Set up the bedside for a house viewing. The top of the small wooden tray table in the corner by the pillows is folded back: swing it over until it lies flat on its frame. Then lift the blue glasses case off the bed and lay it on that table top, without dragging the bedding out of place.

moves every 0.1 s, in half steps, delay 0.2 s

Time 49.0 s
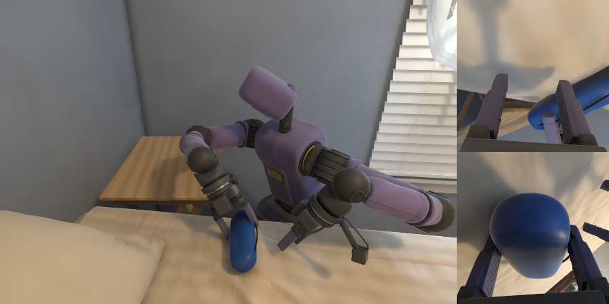C527 R508609365550577461584446501058e476583439 L530609357452587511424465445044e604590362

R499508501508500509500 L501498501447592511500
R500508503508500509500 L500498503449592513500
R500508503507500510500 L500498503449594513500
R498506504507500510500 L501498504446594513500
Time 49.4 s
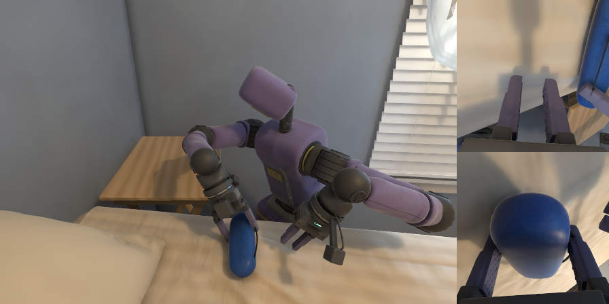C527 R507612365545583466587451497058e479582437 L530609357451587511417450524020e604591362

R498502504506500506500 L501498504446592513500
L500498503449592513500
L499500501449594513500
R501502504 L497500503452588513500
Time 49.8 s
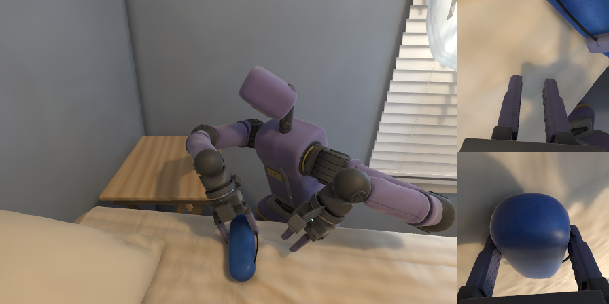C527 R507613365541587471590456495058e481581434 L531609357451586511463468587020e604591362

L483504517471552522500
L468510530494518531500
L464514532505502531500
L462514527509498533500
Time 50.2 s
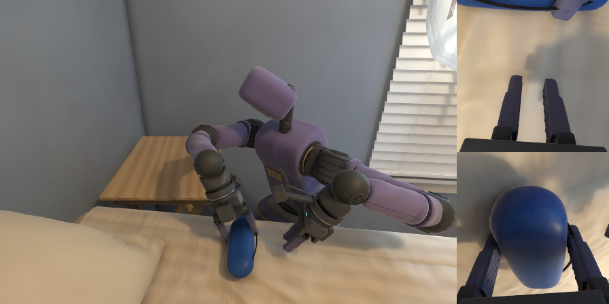C527 R507613365540587471590457495058e481581434 L528610358447584513521499598020e605591363

L464512520508500534500
L467510515506500533500e508514506
L470512512506498524500e497510500
L473514509504498516500e490504495
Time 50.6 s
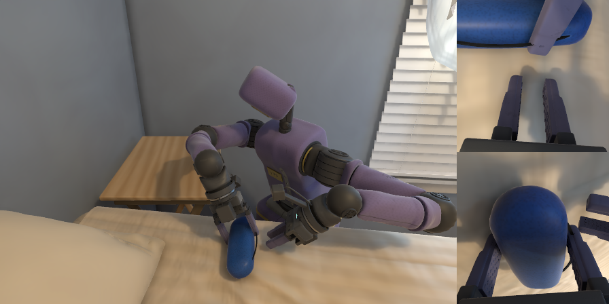C527 R507613365540587471590457495058e481581434 L520613363429568517523500597020e608593365

L479514506503500509500e486500491
L486514505
L493508504
hold
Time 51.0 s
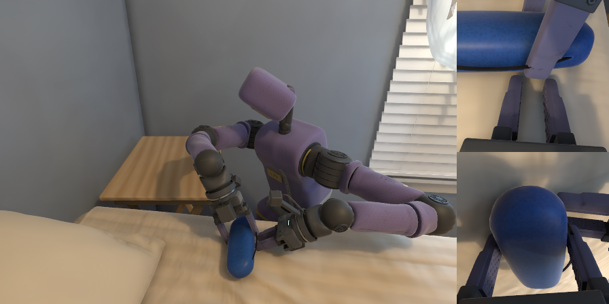C527 R507613365540587471590457495058e481581434 L514617365420557519523500597020e608595365

hold
hold
L498502504
L498506504
L500508503
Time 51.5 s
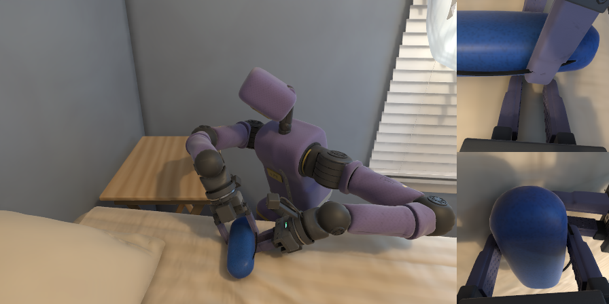C527 R507613365540587471590457495058e481581434 L513618365420557519522500597020e607595364

L500508503
L500508503
L500508503
L500510503
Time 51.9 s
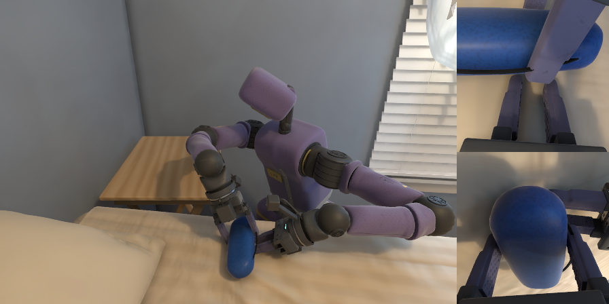C527 R507613365540587471590457495058e481581434 L513619365420557518522500597020e607595364

L500510503
L500512503
L500514503
hold
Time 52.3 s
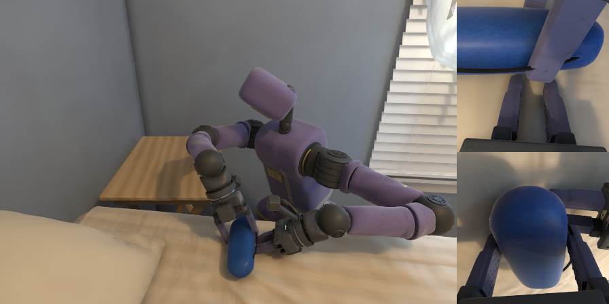C527 R507613365540587471590457495058e481581434 L513619365419556518522500597020e607595364

hold
R500494503504500499500
R500492503507500499500 L500514503
R499492501507502499500 L500516503
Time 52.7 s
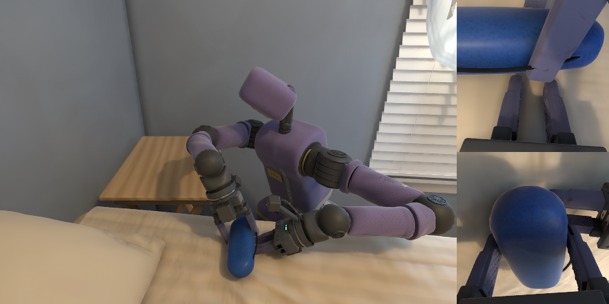C527 R507613365540587472590457495058e481581434 L513619365419556518522501597020e607595364

R499490501507502499500
hold
hold
R498492504499500499500
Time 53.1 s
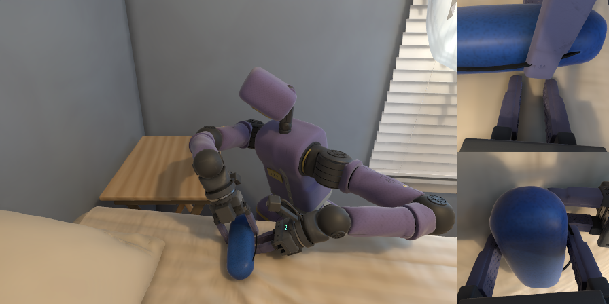C527 R507613365540589477590457492058e485581431 L513619365419555518522501597020e607595364

R498490504
hold
hold
hold
hold
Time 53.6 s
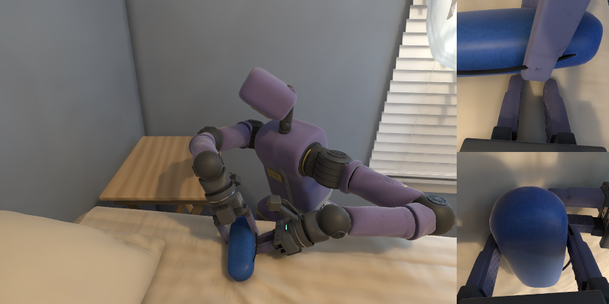C527 R507613365541589478590457492058e485581431 L513619365418555518523501597020e607595365

hold
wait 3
R496482504504500499500
R496478504508500500500
hold
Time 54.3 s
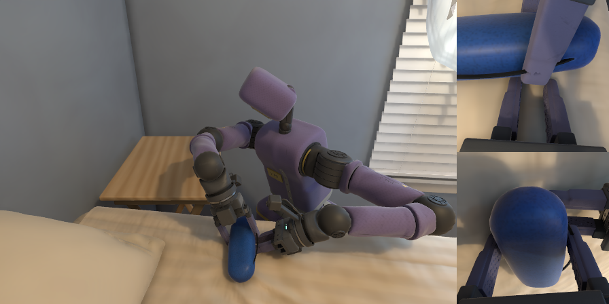C527 R507614365541589479590457492058e485581431 L513619365418554518522501597020e607595365

R494482506500500500500
R494484506
hold
hold
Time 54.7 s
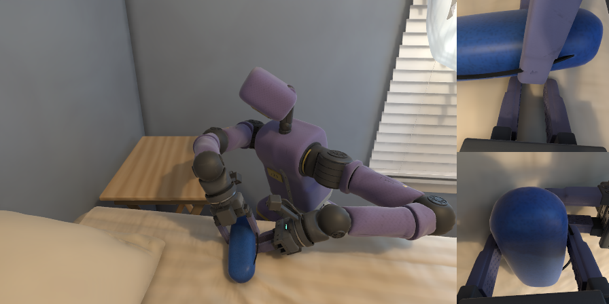C527 R507613364541590483590457490058e489581428 L513619365418554518522501597021e607595364

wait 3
R493484504503502500500
R493480504506502500500
hold
R494484506500500500500
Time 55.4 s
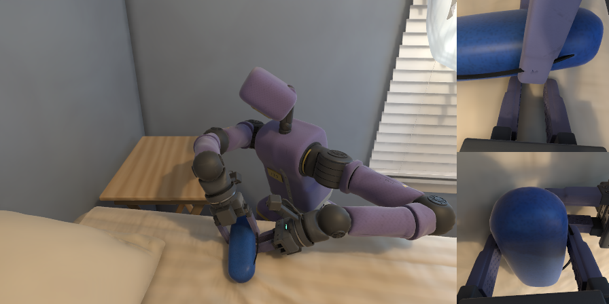C527 R507612364541590484590457489058e490580427 L513619365418554519523501597020e607595364

hold
hold
R491482505501502501500
R493480507506502500500
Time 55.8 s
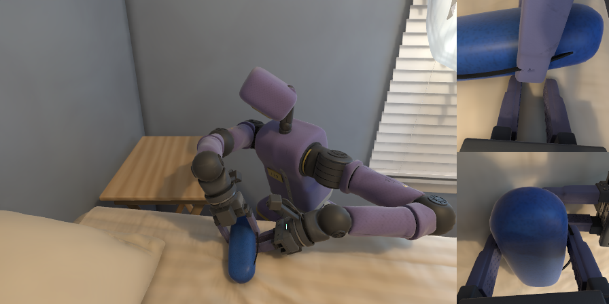C527 R507612364541590487590457488058e493580426 L513618365418554519523501597021e607595364

R501500504500500500500 L500498503500500500500
hold
hold
L500498503500500500500
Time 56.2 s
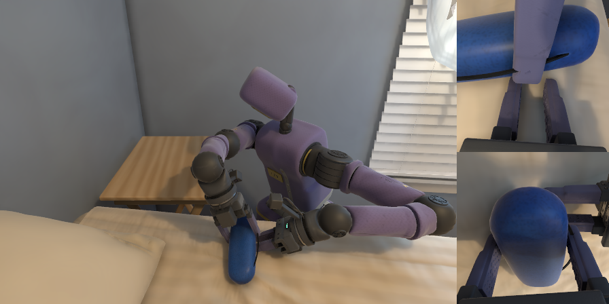C527 R508612364541590489590458487058e496581424 L513618365418553519523501597020e608595365

hold
hold
R498496510494498503500 L508500500499500496494
R498496513491496505500 L514498495499502493500
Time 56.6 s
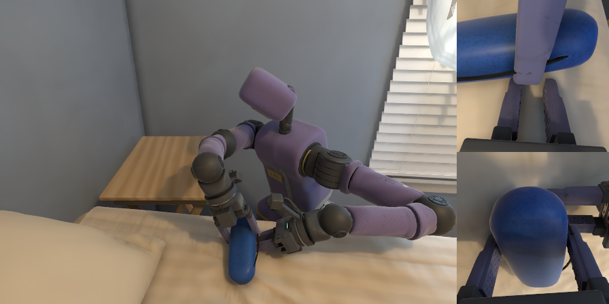C527 R507612364541590488590457487058e495580425 L513617365417553519523501597020e608595365

R498496513491494505500 L510498488497504489500
R498496513493496507500 L500496483496504487490
R500496514493496507500 L489500486495504489500
R500498514494494506500 L479504490496504490505
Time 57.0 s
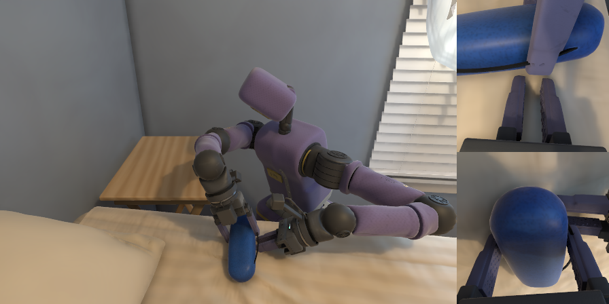C527 R507612365539591485591459491058e490580428 L515617363420557520524501597014e608595365

R500498511497496503500 L479506495
L482508501499502499500
hold
L491504503
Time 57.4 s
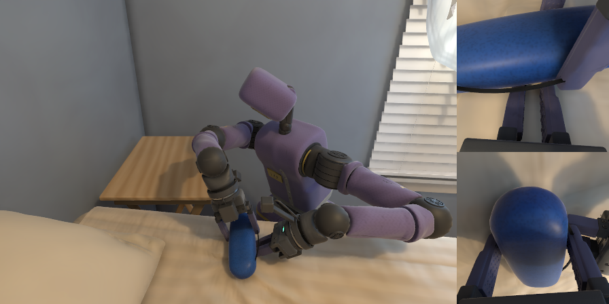C527 R507612366536592482593463495058e487579430 L512618360425563521527501596014e603594361

hold
R503496509
hold
hold
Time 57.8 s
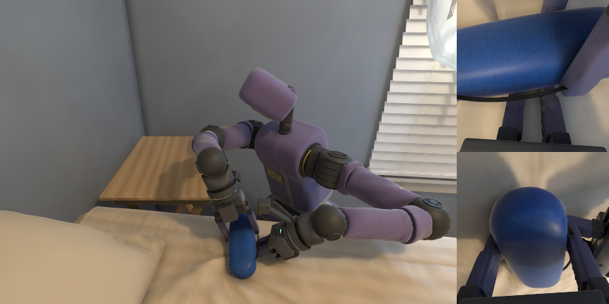C527 R507612366536592482593463496058e487579430 L511618360425563521528501596014e601594361

hold
hold
hold
R500498508
hold
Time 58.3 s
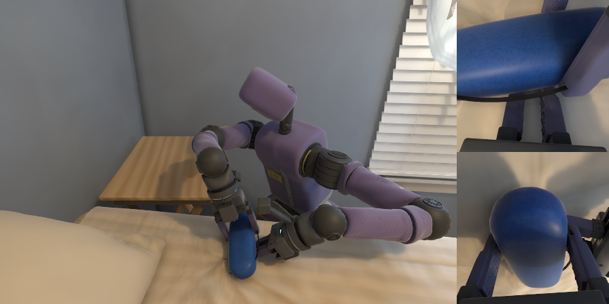C527 R507612366536591482593462496058e487579430 L511618360425563521528501596014e601594361

hold
hold
hold
hold
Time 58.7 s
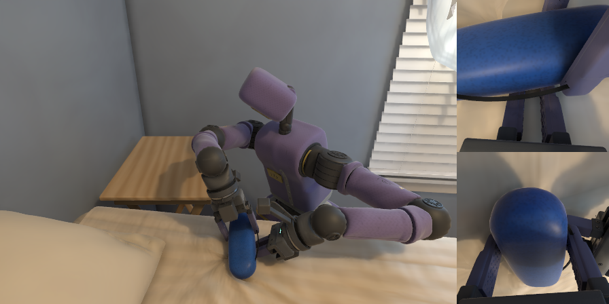C527 R507612366536592482593463496058e487579430 L511618360425563521528501596014e601594361

R503498509
hold
hold
L494502506
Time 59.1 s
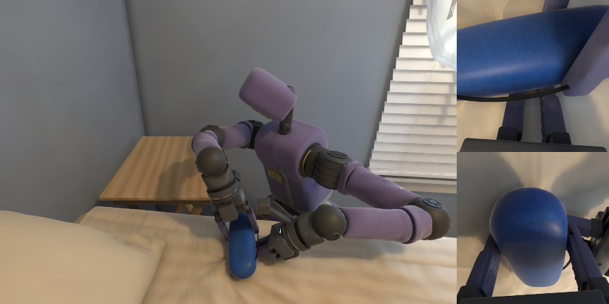C527 R507612366536592482593463496058e487579430 L511618360425563521528501596014e601594361

hold
hold
hold
R501496507 L496498504490508504500
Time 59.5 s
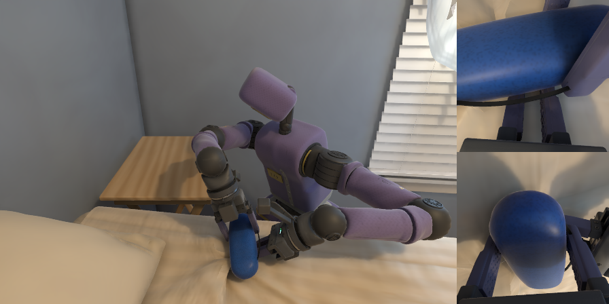C527 R507612366537591482593462497057e487579430 L511618360425563521528501596014e601594361

R501494507 L496496501481516507500
L496498501487512504500
hold
hold
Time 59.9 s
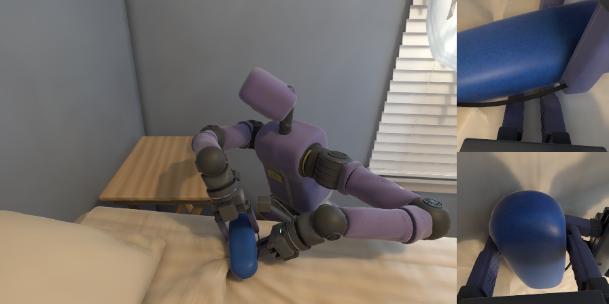C527 R507611366537591482593462496057e487579430 L511618360425563521533508594014e601594361

hold
hold
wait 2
R503498509
hold
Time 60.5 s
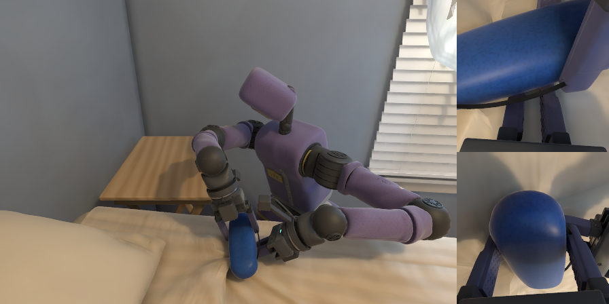C527 R507611365536591482593462496057e487579430 L511618360425563521534510594014e601594361

hold
L496500504499500501500
L497498503494504503500
R504498507 L499498501486512505500
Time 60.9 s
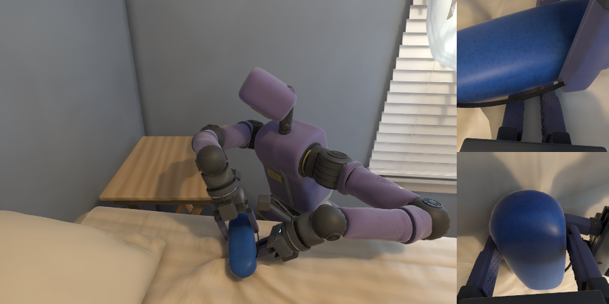C527 R507611365536591481593463495057e487579430 L511618360425563521534510593014e601594361

R504496507 L499498501486512505500
hold
hold
L497498503499500501500
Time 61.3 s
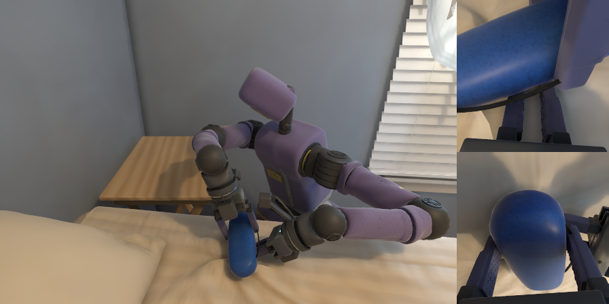C527 R507610365536591481593463496057e487579430 L511618360425563521540518590014e601594361

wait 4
R501498507 L499498501491506503500
L500498500486510505500
R504498507 L499498501490508504500
hold
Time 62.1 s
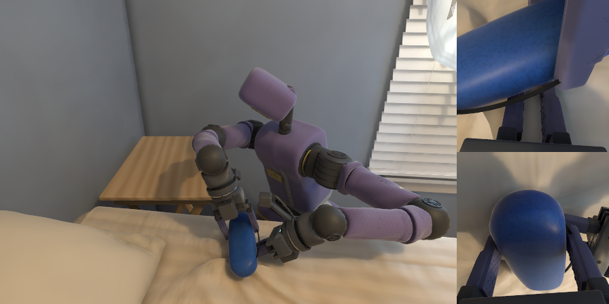C527 R507610365536591482593462496057e488579430 L511618359425563521542521588014e601594361

hold
hold
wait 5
R501498507 L499496501491506503500
R501496507 L499496499486510505500
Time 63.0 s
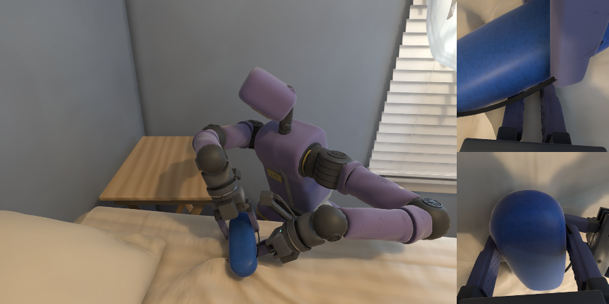C527 R507610365536591482593463496057e488578429 L511618359425563521545525586014e601594361

L500498500490508504500
L499498501
hold
hold
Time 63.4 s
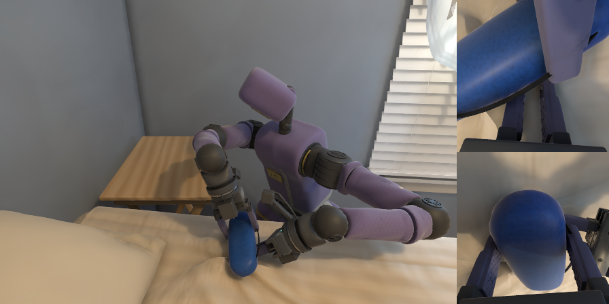C527 R507610365536591482593462496057e488578429 L511617359425563521549531582014e601594361

R504498507 L504496499487508501500
R504498507500500497500 L509492495473516504500
R503498509500500494500 L512488492462526506500
R503498509500500494500 L514486492452534507500
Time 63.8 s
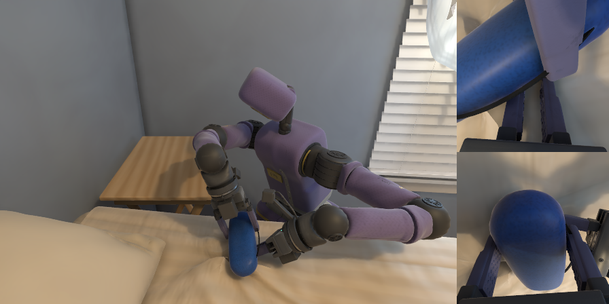C527 R507609365537591481592462496057e488578429 L511617358426564520552536577014e601594361

R501496507500500494500 L514488492445540508500
R501494507499500493500 L513490493439544508500
R503494509499502493500 L511492495438544507500
R503496509499502493500 L509492497439544508500
